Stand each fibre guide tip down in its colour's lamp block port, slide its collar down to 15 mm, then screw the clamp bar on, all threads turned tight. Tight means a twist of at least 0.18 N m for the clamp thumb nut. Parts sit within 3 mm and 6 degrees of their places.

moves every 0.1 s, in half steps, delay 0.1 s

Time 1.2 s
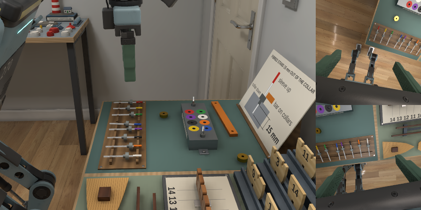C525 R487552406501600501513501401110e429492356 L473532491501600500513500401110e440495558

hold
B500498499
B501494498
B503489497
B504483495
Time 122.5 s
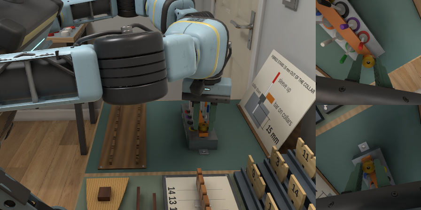C525 R531597424500600500401500517025e494534357 L529597468500600500433500574025e478535524

hold
hold
R500498500500496500500 L500500500500498500500
R500500500500462500500 L500500500500464500500
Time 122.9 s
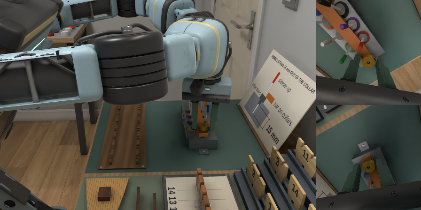C525 R531597424500600500401500516033e494534357 L529597468500600500433500574033e478535524

R500500500500418500500e499502498 L500500500500420500500e498492501
R500500500500394500500 L500500500500396500500
R500498500502388499500 L500500500500392500500
R500502500501388502500e502508499 L500502500501390502500e497494497
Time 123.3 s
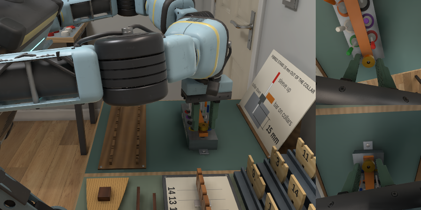C525 R531597424500600500414500449033e494535357 L529597468500600500401500516033e478534524

R502500499501388502500 L500500500501390502500
R500500500500388500500 L500500500500390500500e499488498
R499500498500386500500 L500500500500390500500
R500500500500386500500e500502500 L500500500500390500500
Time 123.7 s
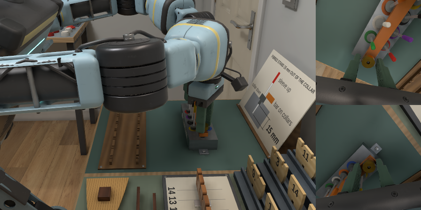C525 R531597424500600500470500405033e494537356 L529598468500600500415500447033e478532524

R500500500501388502500 L500500500501390502500
R500500500501388502500 L500500500501390502500e501490497
R500500500500388500500 L500500500500392500500
R500500500502388499500 L500500500500392500500e499484496
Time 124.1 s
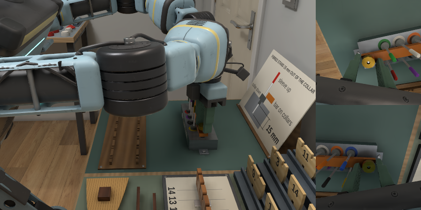C525 R531597424500600500551500414033e494538356 L529598469500600500480500402033e478530523

R500502500500386500500e499500498 L500500500500390500500
R500500500500386500500 L500498500501390502500
R501498502500388500500 L500500500501390502500
R500500500501388502500 L500502500500390500500
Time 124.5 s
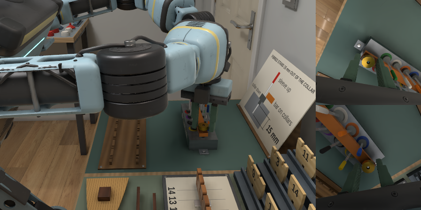C525 R531597424500600500598500480033e494539356 L529597468500600500557500418033e478528523

R500500500501388502500e500502500 L500500500500392500500e499486496
R500500500500386500500 L500498500500390500500
R500500500500390500467 L500498500501392502467
R500502500500424500500 L500500500501426502500
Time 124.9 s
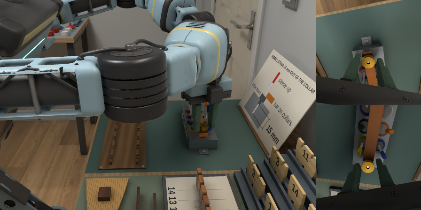C525 R531596424500600500581500559033e494540356 L529597468500600500599500485033e477526522

R500502500 L500502500500470500500
R501500502502494499500
R501500502502502499500 L500502500500504500500
R501500502500538500500e500492500 L500502500500538500500e502496499
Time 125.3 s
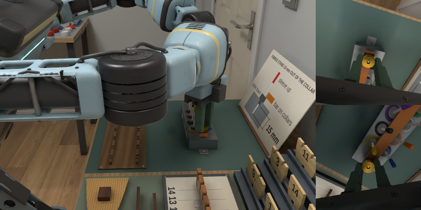C525 R531597424500600500565500576025e494541356 L529597468500600500600500508025e477525522

R501500502500582500500 L500502500500580500500
R501500502499606498500 L500502500500604500500
R501500502499612498500e500492500 L500502500499608498500e502510506
R501500502500614500500 L500502500499610498500
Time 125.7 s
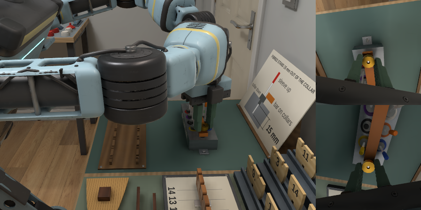C525 R531597424500600499596500527025e494539356 L529597468500600500587500452025e477527522

R501500502500614500500 L500502500499610498500
R501500502499614498500e500494500 L500502500498610501500e502510506
R501500502499614498500 L500502500498610501500
R501500502499614498500e501494502 L500502500498610501500
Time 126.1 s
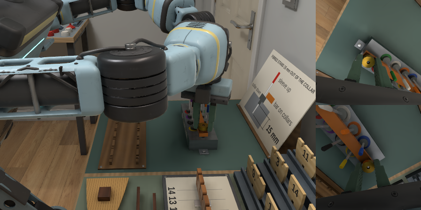C525 R531597424500600500584500446025e494539356 L529597468500600500525500403025e478529523

R501500502500612500500 L500502500497610499500e499510504
R501500502499612498500 L500502500497610499500
R501500502499612498500e497490499 L500502500498610501500
R501500502500614500500 L500502500500610500500
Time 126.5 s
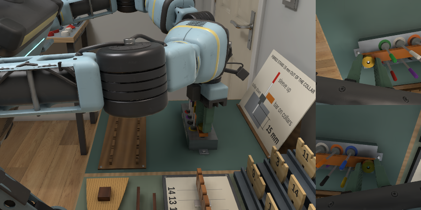C525 R531597424500600500517500401025e494537356 L529597468500600500447500415025e478531524

R501500502500614500500 L500502500498610501500
R501500502500612500500e501492502 L500502500498610501500e500510500
R501500502499612498500 L500502500498610501500
R501500502497612499500 L500502500499610498500e502504499
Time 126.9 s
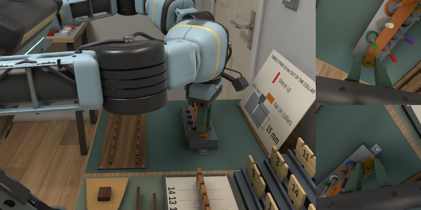C525 R531597424500600500438500421024e494536356 L529597468500600500402500480025e478533524

R501500502500614500500 L500502500497610499500
R501500502500614500500e498490501 L500502500498610501500
R501500502500610500500 L500502500499606498500
R501500502500576500500 L500502500499574498500
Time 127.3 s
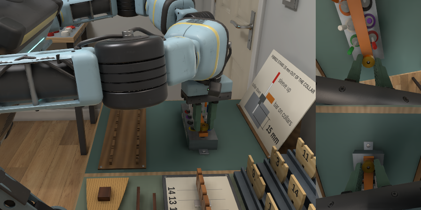C525 R531597424500600500400500493024e494534357 L529597468500600500418500557025e478535524

R501500502500532500500 Le500498500
hold
hold
R501500502500498500510 L500502500500500500510
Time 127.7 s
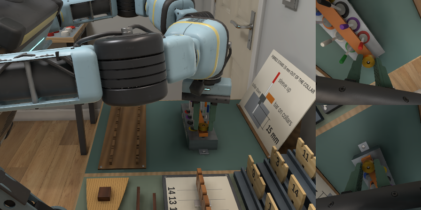C525 R531597424500600500401500517024e494534357 L529598468500600500433500574025e478535524

R501500502500498500508 L500502500500500500508
hold
hold
R499500498500496500500 L500498500500496500500
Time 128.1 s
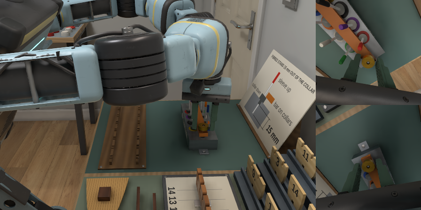C525 R531597424500600500401500516032e494534357 L529598469500600500433500575033e478535524

R500500500500462500500e500500500 L500498500500464500500
R500500500500420500500 L502498499500422500500
R500500500500394500500e499504498 L500500500500396500500e500492500
R502500499500388500500 L500500500500390500500
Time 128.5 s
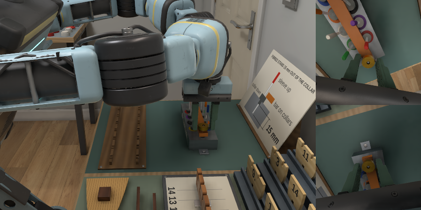C525 R531597424500600500403500478032e494535357 L529598468500600500411500545033e478534524

R502500499500388500500 L500500500500390500500e499488498
R500502500501388502500 L500502500501392502500
R500500500501386502500e499504498 L500500500501390502500
R499500498501388502500 L500500500500390500500
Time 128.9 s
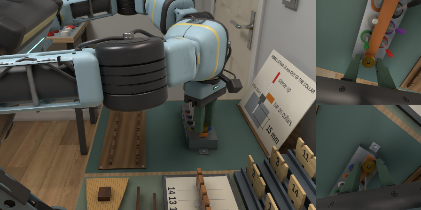C525 R531597424500600500451500413032e494537357 L529598468500600500406500466033e478533524

R500498500500388500500 L500498500500390500500e498490501
R500502500500386500500 L500500500501390502500
R500500500500386500500e499502496 L500500500501392502500
R500500500501388502500 L500500500500390500500
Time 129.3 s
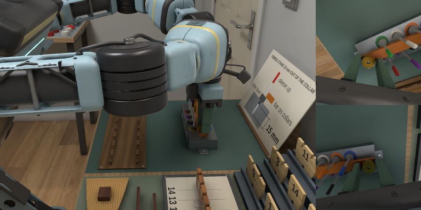C525 R531597424500600500532500405032e494538356 L529598468500600500460500408033e478531523

R500500500501388502500 L500500500500390500500e499486496
R498502501500386500500 L500500500500390500500
R500500500502388499500e501504497 L500498500500392500500
R500500500501388502500 L500500500501390502500e501492496
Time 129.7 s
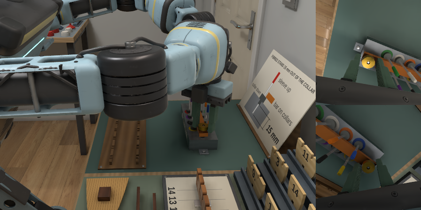C525 R531597424500600500592500460032e494539356 L529598468500600500539500408033e477529523

R500500500500386500500 L500500500501390502500
R501498502502388499500e500500500 L502500499500390500500e500484494
R500502500500388500500 L500502500500390500500
R500500500500390500467 L500498500500394500467
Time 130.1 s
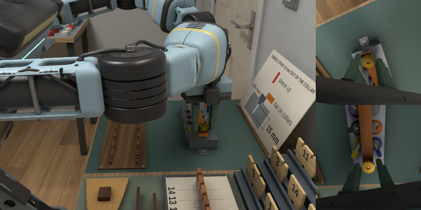C525 R531597424500600500591500541032e494540356 L529598468500600500594500466033e477526522

R500502500500424500500 L500500500500428500500
R500500500500468500500 L500500500500470500500
hold
R502500499500504500500 L500500500500502500500
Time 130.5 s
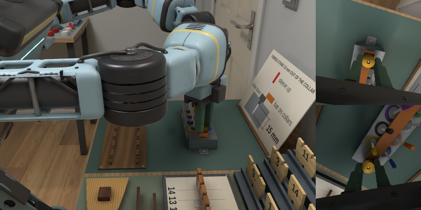C525 R531597424500600500564500577024e494541356 L529598468500600500600500508025e477526522

R502500499500538500500e500492500 L500500500500536500500e501496497
R502500499500582500500 L500500500500580500500
R502500499500608500500 L500500500500604500500
R502500499499614498500e500494500 L500500500500608500500e501512504
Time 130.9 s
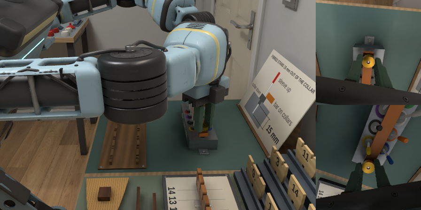C525 R531597424500600500589500546024e494540356 L529598468500600500595500470025e477527522

R502500499499614498500 L500500500499610498500
R502500499499612498500e501494502 L500500500499610498500e501510504
R500500500500612500500 L500500500499610498500
R500500500500612500500e501492502 L502502499500610500500e503508503
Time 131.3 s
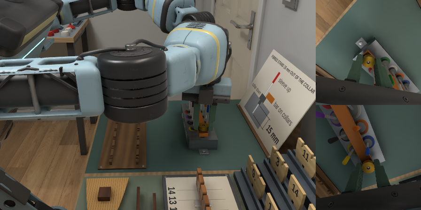C525 R531597424500600500590500456024e494539356 L529598468500600500535500406025e478529523

R500500500497614499500 L502500499498610501500
R500500500498614501500 L502500499497610499500e501508504
R500500500500612500500 L502500499497608499500
R500500500499612498500e500492500 L502500499499610498500
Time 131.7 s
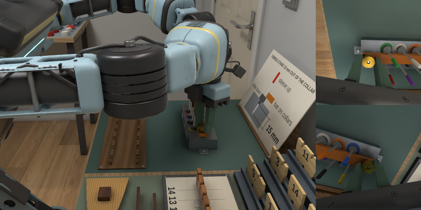C525 R531597424500600500537500407024e494538356 L529598468500600500465500406025e478531523

R500500500500614500500 L502500499497610499500e501506502
R500500500500612500500 L502500499497610499500
R501500502498612501500e498488505 L501500497497610499500
R499500503498614501500 L501500497499610498500
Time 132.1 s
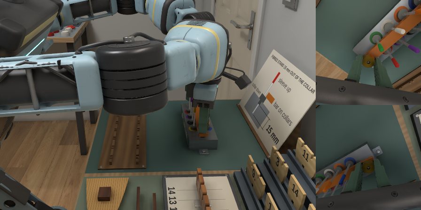C525 R531597424500600500456500410024e494536356 L529598469500600500408500461025e478533524

R501500502500614500500 L499500498499610498500
R501500502500612500500e501492502 L499500498497610499500e500506500
R501500502499612498500 L499500498498610501500
R501500502499610498500 L499500498500606500500
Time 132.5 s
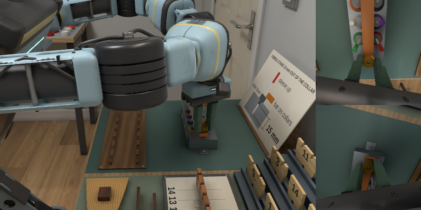C525 R531597424500600500404500472024e494535357 L529598469500600500408500540025e478534524

R501498502500576500500 L499500498500574500500
R501498502500532500500
L499500498498506501500
hold
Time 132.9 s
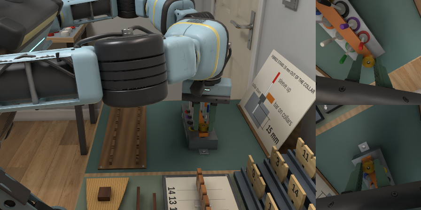C525 R531597424500600500401500517024e494534357 L529598469500600501433500575025e478536524

hold
R501498502500498500510 L499500498500500500510
R501498502500498500509 L499500498500500500508
hold
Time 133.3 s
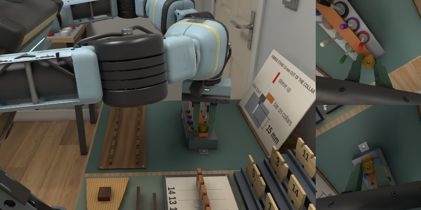C525 R531597424500600500401500516033e494534357 L529598468500600500434500575033e478536524

hold
R500502500500498500500 L500502500500496500500
R500502500500462500500e500498500 L501502502500462500500e498494501
R500500500500418500500 L500500500500420500500
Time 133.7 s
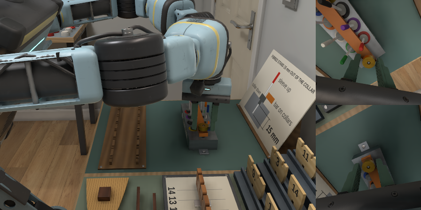C525 R531597424500600500400500506033e494534357 L529598468500600500426500567033e478535524

R500498500500394500500 L500498500500398500500e498490501
R500500500501388502500 L500500500500392500500
R500502500501388502500e499506498 L500500500500390500500e501488497
R500500500500388500500 L500500500501390502500
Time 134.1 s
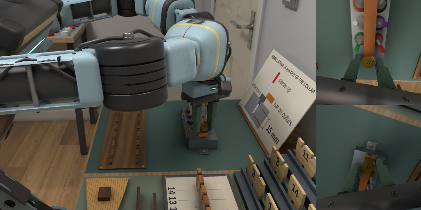C525 R531597424500600500427500432033e494536357 L529598468500600500400500495033e478534524

R500500500502386499500 L500498500501390502500
R500502500501386502500e500506500 L500500500500390500500e502492499
R502500499500388500500 L500500500500390500500
R500498500500388500500 L500500500500390500500
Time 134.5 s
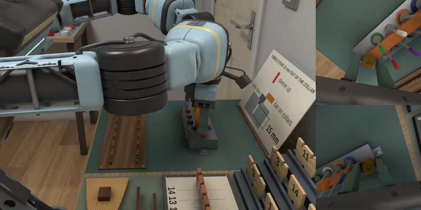C525 R531597424500600500501500400033e494537356 L529598468500600500435500424033e478532524

R500500500501388502500e500504500 L500502500501390502500e499490498
R500500500500388500500 L500500500501392502500
R500500500500386500500 L500498500500390500500
R500500500500386500500e500506500 L500500500500390500500e497488497
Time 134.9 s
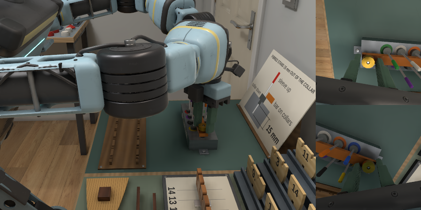C525 R531597424500600500582500442033e494539356 L529598468500600500521500402033e478530523

R500500500500388500500 L500500500500392500500
R500500500500388500500 L500500500501392502500
R500502500501388502500e500502500 L500500500501390502500e501488496
R500500500501388502500 L500500500500390500500
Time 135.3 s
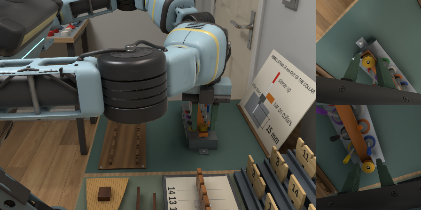C525 R531597424500600500599500511033e494540356 L529598468500600500579500439033e478528522

R500498500500386500500 L500500500500390500500e497482497
R500500500500390500467 L498502501501392502467
R500500500500424500500 L502498499500426500500
R500500500502468499500 L500500500500470500500
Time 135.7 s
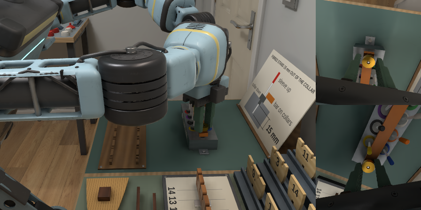C525 R531597424500600499567501574025e494541356 L529598468500600500600500505025e477525522

hold
R501500502500504500500 L500500500500502500500
R501500502500538500500e498490501 L500500500500536500500
R501500502500582500500 L500500500500580500500
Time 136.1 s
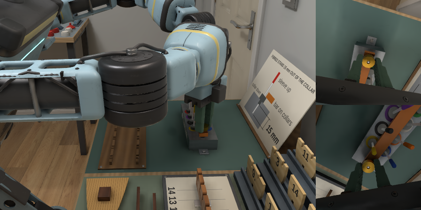C525 R531597424500600500572500569025e494540356 L529598468500600500600500498025e477526522

R501500502499606498500 L500500500500604500500
R500500500499614498500e500496500 L500500500499610498500e499512503
R500500500500614500500 L500500500499610498500
R500500500500612500500e500494500 L500500500499610498500
